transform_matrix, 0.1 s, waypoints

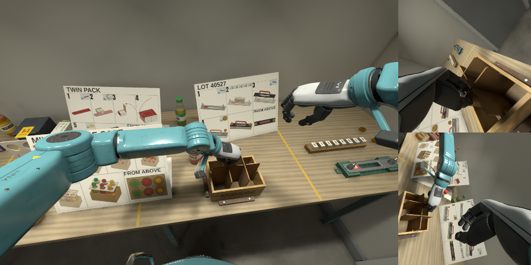R 414 -246 368, 30 -16 -94, 61 79 6, 14, tips 15 32 125, 24 61 125, 7 61 126. L 442 -100 132, 28 -1 -96, -11 99 -4, 4, tips 15 -38 125, 24 -57 126, 7 -57 125. Base. Head 0 48. Camera 111 0 650, 67 0 -74, 0 -100 0
right matrix: -0.735 0.609 0.298 0.414 0.590 0.791 -0.160 -0.246 -0.334 0.058 -0.941 0.368; gripper: 0.014; thumb: 0.015 0.032 0.125; index: 0.024 0.061 0.125; middle: 0.007 0.061 0.126
left matrix: -0.954 -0.109 0.280 0.442 -0.115 0.993 -0.007 -0.100 -0.277 -0.039 -0.960 0.132; gripper: 0.004; thumb: 0.015 -0.038 0.125; index: 0.024 -0.057 0.126; middle: 0.007 -0.057 0.125
base: 0.000 0.000 0.000
head: -0.001 0.832

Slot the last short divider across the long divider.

right matrix: -0.735 0.610 0.296 0.418 0.594 0.790 -0.152 -0.218 -0.327 0.064 -0.943 0.368
left matrix: -0.954 -0.109 0.280 0.442 -0.113 0.994 0.000 -0.099 -0.278 -0.031 -0.960 0.156; gripper: 0.014; thumb: 0.015 -0.033 0.125; index: 0.024 -0.061 0.126; middle: 0.007 -0.061 0.125
head: -0.018 0.834
